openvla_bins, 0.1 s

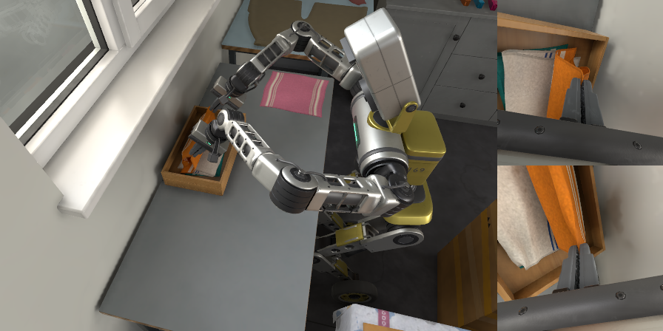R -124 -205 1177, -59 39 71, -77 -52 -36, 2. L -172 -43 1048, -59 38 71, -77 -52 -36, 2. Base. Camera 931, 0 -62 -78

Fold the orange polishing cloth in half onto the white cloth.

132 131 131 129 130 127 2 132 132 131 127 130 127 1 128 128 128
